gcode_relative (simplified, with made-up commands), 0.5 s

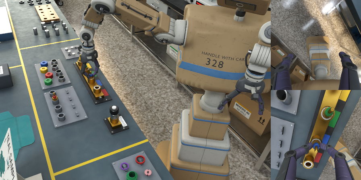R 11 -641 63, 0 0 -100, -78 63 0, 15, tips 0 -15 145, 0 16 146. L 282 31 193, 0 0 -100, 0 -100 0, 126, tips 0 75 146, 0 -74 147. Base. Camera 1032 -276 828, -77 -10 -63, -15 99 4

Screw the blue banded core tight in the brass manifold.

T1 G91 G1 X0.3 Y-0.1 Z-0.3 A0.0 B0.1 C-57.0 S0.3
